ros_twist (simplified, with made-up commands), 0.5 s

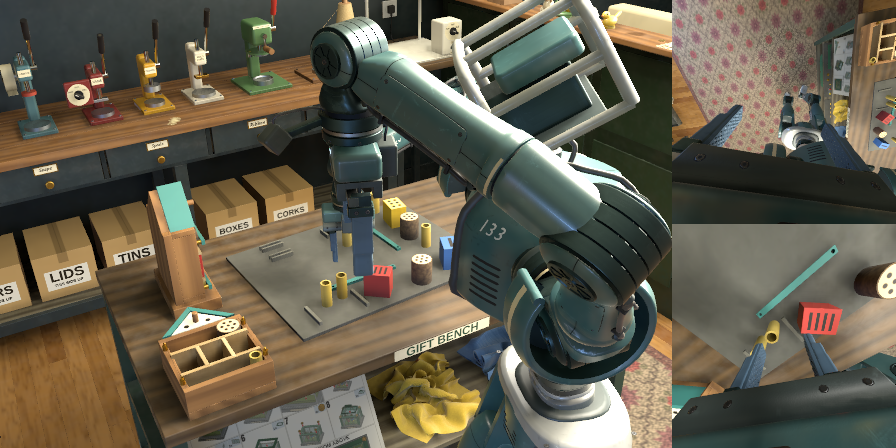R 291 -432 117, 0 1 -100, -100 3 0, 54. L 328 228 535, 0 0 -100, 0 -100 0, 110. Base. Camera 386 933 935, -4 -88 -48, -100 8 -5

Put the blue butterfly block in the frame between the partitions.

right_twist: {linear: {x: 0.000, y: 0.000, z: 0.000}, angular: {x: 0.00, y: 0.00, z: 0.00}}
right_gripper: {position: 0.054}
left_twist: {linear: {x: 0.000, y: 0.000, z: 0.000}, angular: {x: 0.00, y: 0.00, z: 0.00}}
left_gripper: {position: 0.110}
cmd_vel: {linear: {x: -0.272, y: -0.106}, angular: {z: -0.015}}
